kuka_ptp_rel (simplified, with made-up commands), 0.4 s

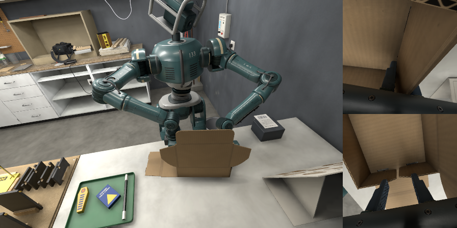R joints 96 27 -118 102 -91 64 -6, 432 -101 85, 2 0 -100, 98 -18 2, 46. L joints 75 34 -105 98 -133 62 -112, 511 133 27, 42 1 -91, 20 98 10, 15. Torso joints 478. Base. Camera 926 -128 711, -79 4 -61, 13 99 -10

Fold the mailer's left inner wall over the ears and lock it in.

R: PTP_REL {A1 -0.12, A2 -0.15, A3 0.05, A4 -0.44, A5 0.21, A6 0.05, A7 -0.34}
L: PTP_REL {A1 -1.91, A2 -0.83, A3 -0.69, A4 -2.42, A5 -1.48, A6 -1.95, A7 0.25}
L: GRIP(11.5)
